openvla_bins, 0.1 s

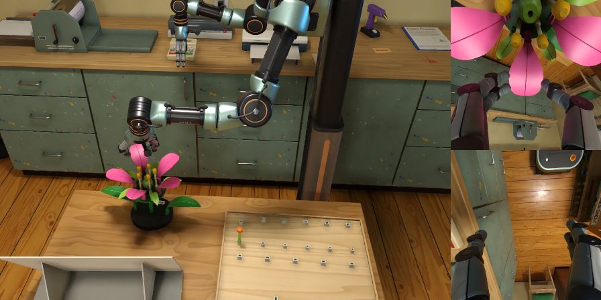R -185 -414 1913, 0 78 62, -6 62 -78, 126, tips 0 -75 146, 12 74 147, -12 74 147. L -283 2 1417, -20 45 87, -91 25 -33, 51, tips 0 34 146, 12 -34 146, -12 -33 146. Base. Camera 1111, 0 -78 -62

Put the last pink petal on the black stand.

128 128 128 128 128 128 255 128 128 128 128 128 128 128 128 128 127 128 129 128 128 128 73 128 128 128 128 128 128 128 128 128 128 128 128
